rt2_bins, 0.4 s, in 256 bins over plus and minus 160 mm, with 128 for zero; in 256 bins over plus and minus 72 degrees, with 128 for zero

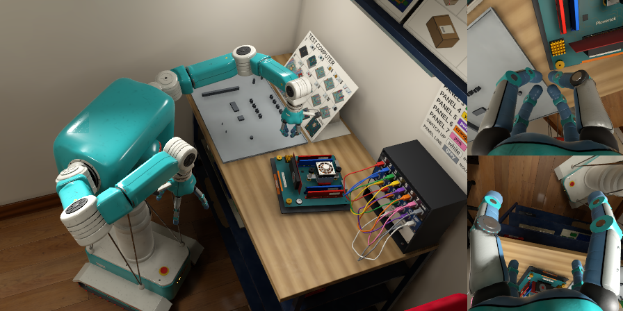R 367 -176 241, 0 0 -100, -24 97 0, 126, tips 0 -73 123, 72 0 123, 0 72 123, -72 0 123. L 542 345 156, 1 0 -100, 87 -50 1, 15, tips 0 15 122, 14 0 122, 0 -14 122, -13 0 122. Base. Camera 781 -870 1326, -24 63 -73, 91 41 5

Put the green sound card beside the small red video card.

0 128 128 128 128 128 128 0 128 128 128 128 128 128 128 128 128 128 128 128 81 200 120 127 128 107 217 128 128 128 128 128 128 128 128 128 128 128 128 128 128 128
